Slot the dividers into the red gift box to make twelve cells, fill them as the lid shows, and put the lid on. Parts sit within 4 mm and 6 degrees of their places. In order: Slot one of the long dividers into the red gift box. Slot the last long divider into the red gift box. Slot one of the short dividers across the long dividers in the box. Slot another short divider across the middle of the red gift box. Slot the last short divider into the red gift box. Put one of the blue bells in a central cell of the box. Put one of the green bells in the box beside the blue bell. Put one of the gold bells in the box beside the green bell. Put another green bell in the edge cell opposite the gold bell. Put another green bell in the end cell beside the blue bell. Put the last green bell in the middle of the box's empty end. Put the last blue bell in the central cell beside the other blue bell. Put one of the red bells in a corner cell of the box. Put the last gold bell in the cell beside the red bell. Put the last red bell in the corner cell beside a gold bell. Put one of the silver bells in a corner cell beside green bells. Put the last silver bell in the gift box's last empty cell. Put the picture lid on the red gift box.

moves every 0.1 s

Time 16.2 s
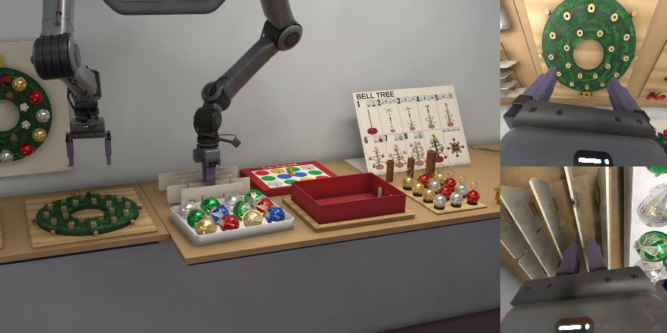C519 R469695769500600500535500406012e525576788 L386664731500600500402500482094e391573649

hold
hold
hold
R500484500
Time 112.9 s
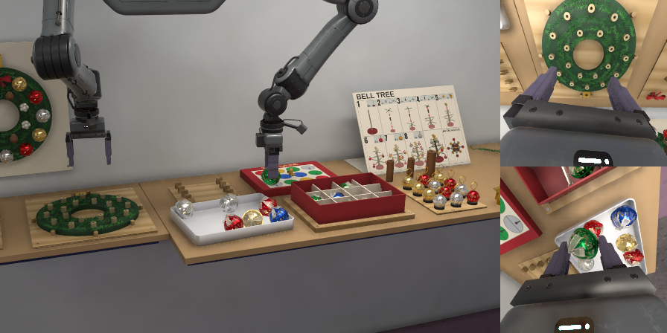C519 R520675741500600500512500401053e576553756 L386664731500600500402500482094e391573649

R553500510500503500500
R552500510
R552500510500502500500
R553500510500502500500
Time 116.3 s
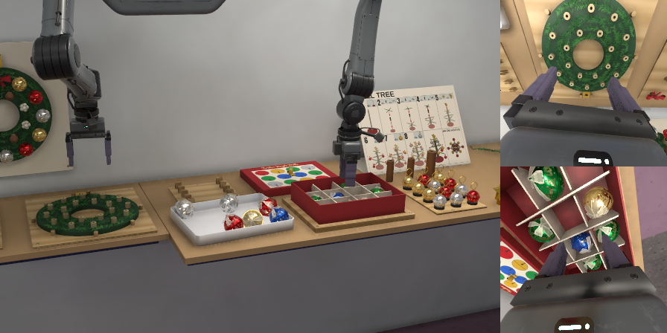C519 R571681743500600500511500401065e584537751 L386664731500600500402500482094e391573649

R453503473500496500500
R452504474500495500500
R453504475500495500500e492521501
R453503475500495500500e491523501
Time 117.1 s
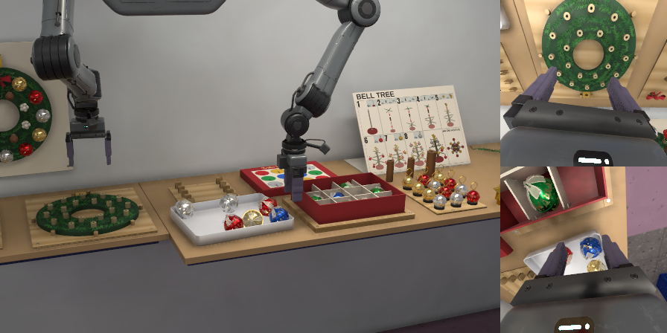C519 R530684719500600500524500403065e576556749 L386664731500600500402500482094e390573649

R465502481500496500500e486523495
R481501490
R494500497
hold
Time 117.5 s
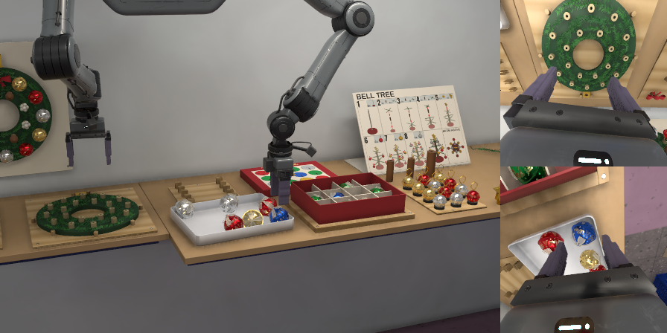C519 R522685715500600500527500404065e573563748 L386664732500600500402500482094e391573649

hold
R500513500500500500496
R500525500
R499528500
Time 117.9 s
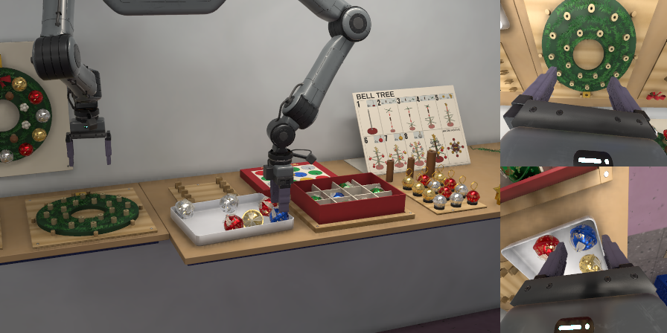C519 R522692715500600500527500404064e570566747 L386664731500600500402500482094e391573649

R500525501
R501515501
R500504500
hold
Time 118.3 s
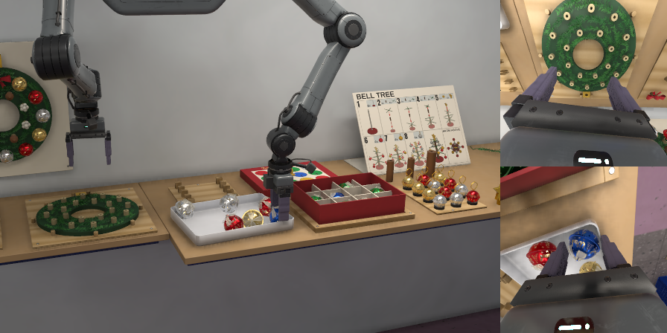C519 R523697716500600500527500404061e567570746 L386664732500600500402500482094e391573649

R499500500500500501482
R500500500
R500500500500500500500
hold
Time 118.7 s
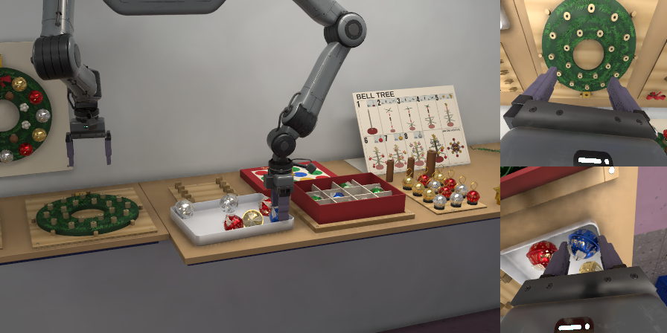C519 R522697716500600500527500404054e567570746 L386664731500600500402500482094e391573649

hold
R500500500
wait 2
R500485500
R501469500
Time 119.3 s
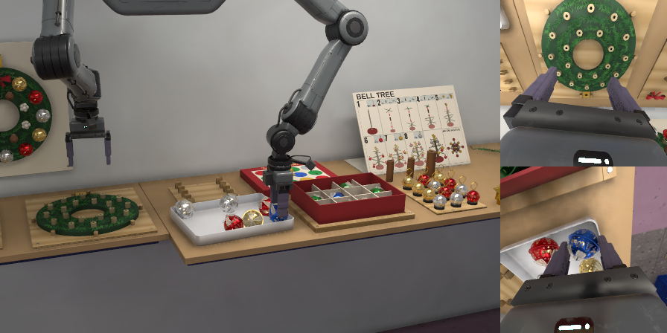C519 R522692715500600500527500404054e568569746 L386664731500600500402500482094e391573649

R507459503
R511458507e521467507
R522466513
R532478519
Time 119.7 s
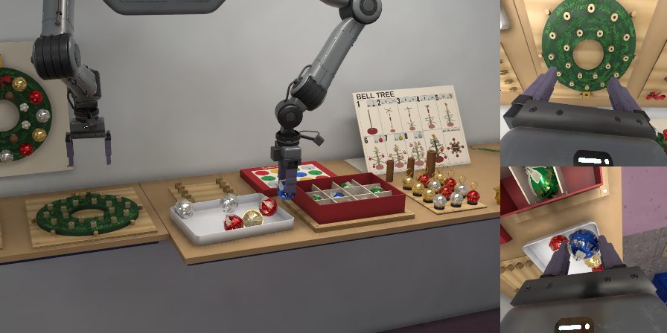C519 R529676720500600500527500404054e577554749 L386664731500600500402500482094e391573649

R541489524
R545497527
R546500528
R547500527
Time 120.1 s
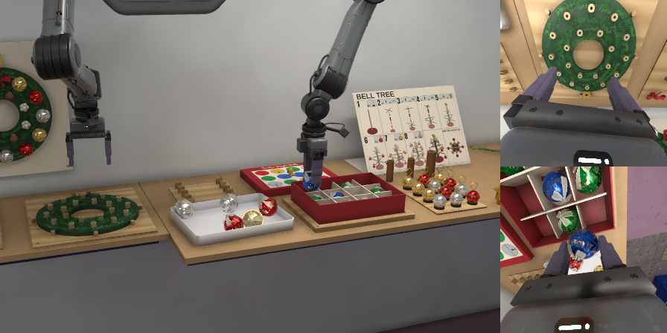C519 R549675731500600500527500404054e583540750 L386664731500600500402500482094e391573649

R547500527
R546500527
R546500528
R546501527
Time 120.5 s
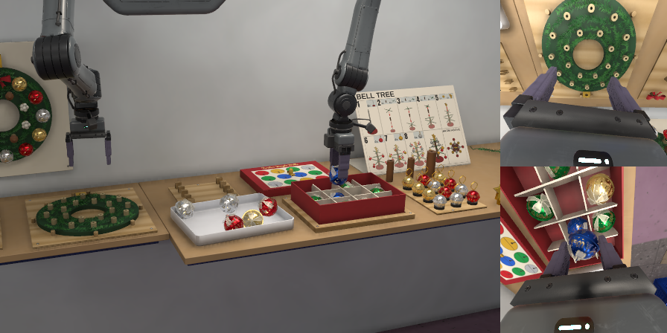C519 R569675744500600500527500404054e586532751 L386664731500600500402500482094e391573649

R541506524
R534513520
R521523513
R511530508
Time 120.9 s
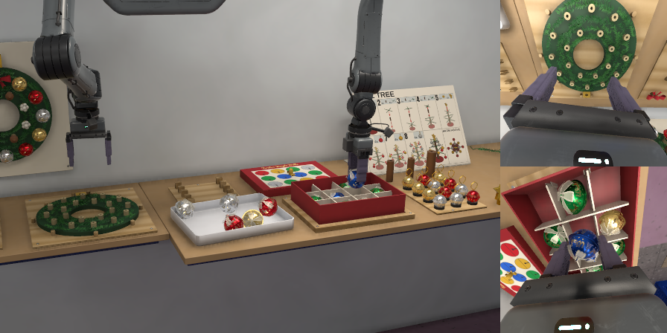C519 R582682752499600500527500404054e584535752 L386664732500600500402500482094e391573649

R504529503e490529507
R501522500500500499510e491522506
R500511500500500499509
R500503499500500500500
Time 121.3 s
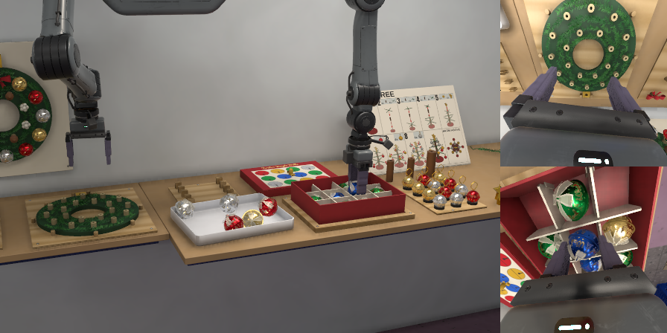C519 R583690752500600500527500404055e581545754 L386664731500600500402500482094e391573649

hold
R500500500
hold
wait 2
R499487500
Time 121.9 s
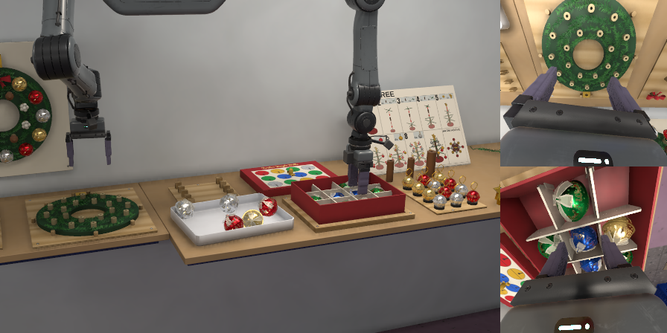C519 R583690752500600500527500404063e581545754 L386664731500600500402500482094e391573649

R496475499500501500500
R490475497500505500500
R479484494500510500500
R468494491500515500500
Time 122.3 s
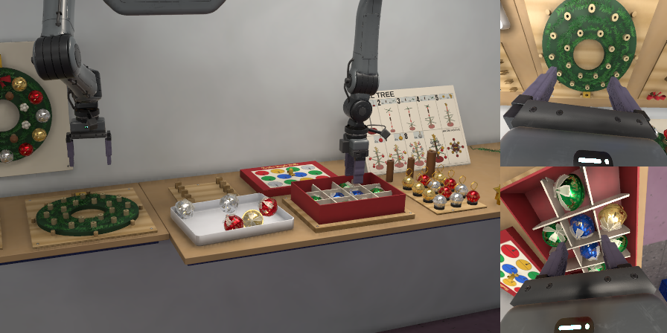C519 R578681751500600500519500402063e584536752 L386664731500600500402500482094e391573649

R463500490500517500500
R460502489500518500500
R460503489500518500500
R460503489500518500500
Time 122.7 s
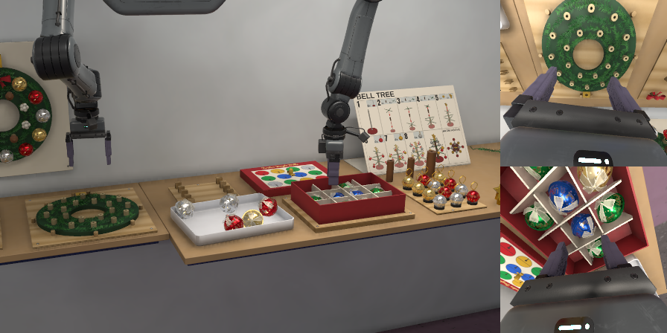C519 R561681746500600500492500400063e583539752 L386664731500600500402500482094e391573649

R460503489500518500500
R460503489500518501500
R460503489500518501500e492518503
R460503490500518500500
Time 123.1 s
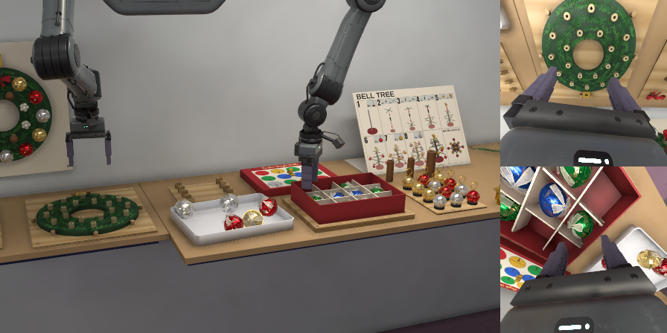C519 R543683740500600500465500406063e581546753 L386664731500600500402500482094e391573649

R460504490500517500500
R460503488500517500500
R461503488500518500500
R463503490500517500500
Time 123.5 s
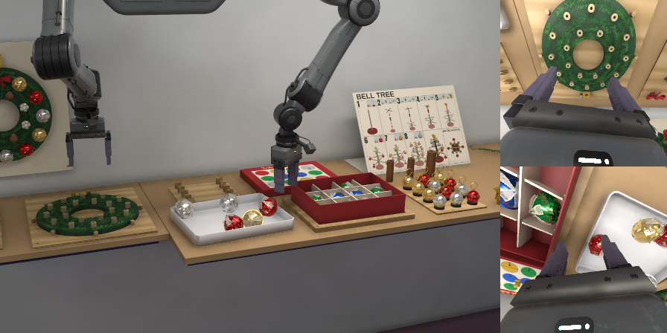C519 R526684735500600500441500419063e576556752 L386664731500600500402500482094e391573649

R467502491500515500500
R480501495500509500500
hold
hold
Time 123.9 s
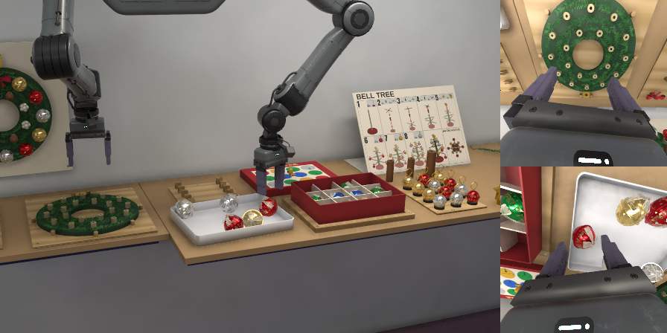C519 R516685733500600500430500429063e573561750 L386664731500600500402500482094e391573649

hold
R500512500500504500500
R500524500500509500500e489516500
R498528499
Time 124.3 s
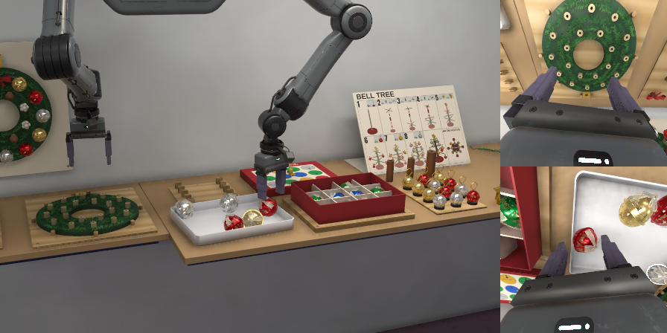C519 R517690733500600500425500434063e571564750 L386664731500600500402500482094e391573649

R499525500500502500500
R501515500
R501505500
hold
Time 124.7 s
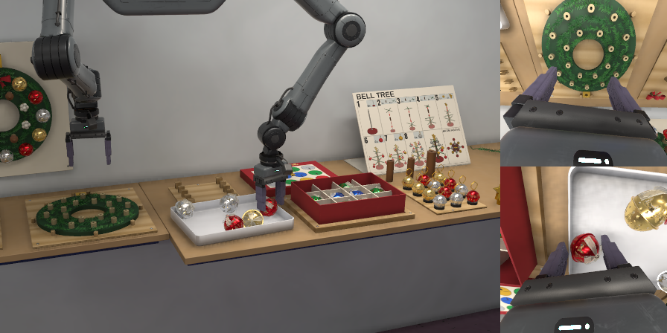C519 R517697733500600500424500435063e567569750 L386664731500600500402500482094e391573649

R500500500500500500480
hold
hold
hold
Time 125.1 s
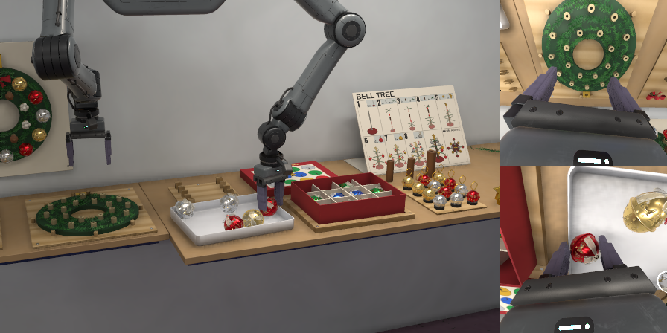C519 R516697733500600500424500435054e567569750 L386664731500600500402500482094e391573649

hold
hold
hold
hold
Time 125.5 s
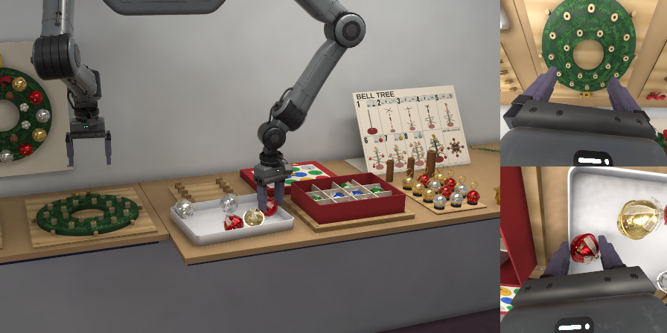C519 R516697733500600500424500435054e567569750 L386664731500600500402500482094e391573649

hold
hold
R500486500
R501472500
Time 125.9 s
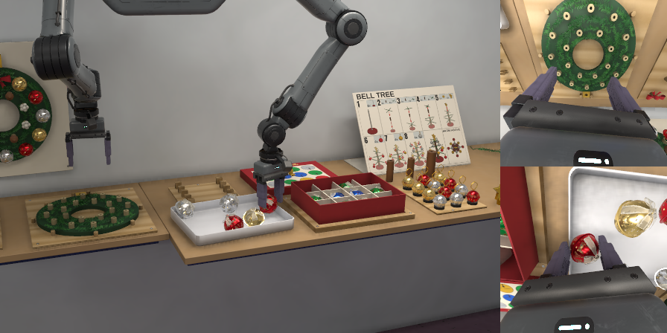C519 R516693733500600500424500435054e568567750 L386664731500600500402500482094e391573649

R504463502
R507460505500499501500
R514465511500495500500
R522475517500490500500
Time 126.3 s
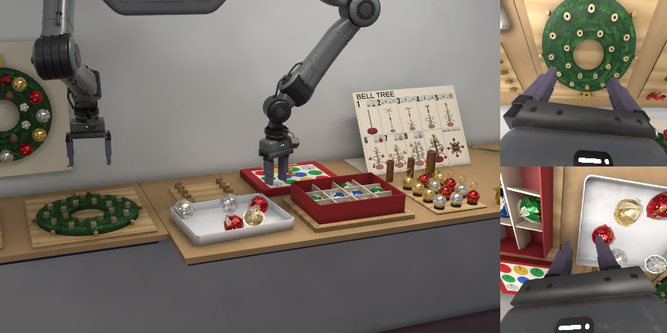C519 R521677736500600500428500431043e577555751 L386664731500600500402500482094e391573649

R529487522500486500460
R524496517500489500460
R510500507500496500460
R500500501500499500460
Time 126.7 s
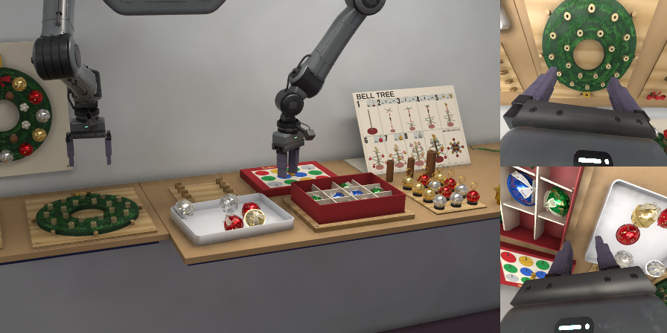C519 R529675742500600500436500423037e581546752 L386664731500600500402500482094e391573649

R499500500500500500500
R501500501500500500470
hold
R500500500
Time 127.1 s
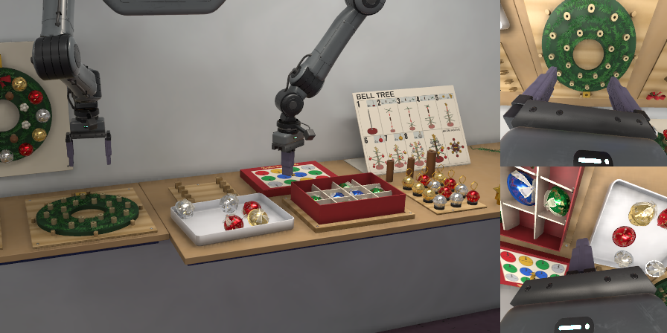C519 R529675742500600500437500423000e581546752 L386664731500600500402500482094e391573649

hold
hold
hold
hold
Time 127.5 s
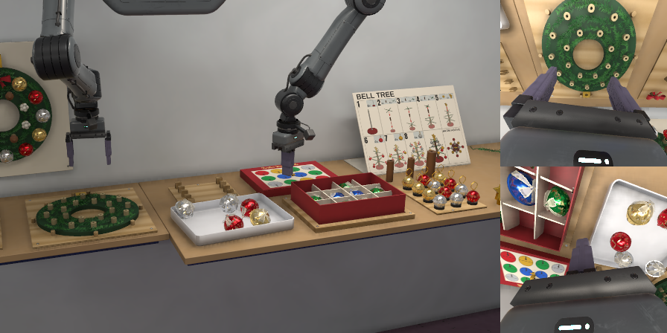C519 R529675742500600500437500423000e581546752 L386664731500600500402500482094e391573649

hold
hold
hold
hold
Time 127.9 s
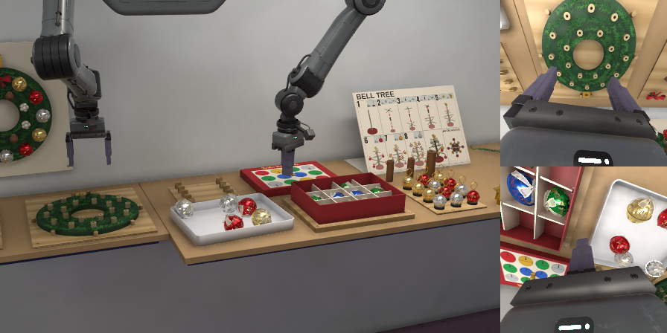C519 R529675742500600500437500423000e581546752 L386664731500600500402500482094e391573649

hold
hold
hold
R491503497500499500540
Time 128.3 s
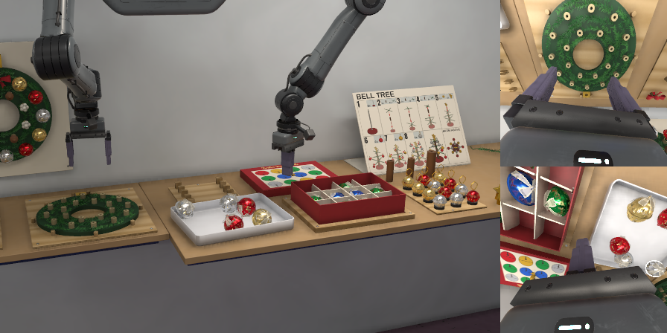C519 R529675742500600500437500422000e581546752 L386664731500600500402500482094e391573649

R481507493500498500540
R471511490500498500540
R466513488500497500540
R463513487500496500540
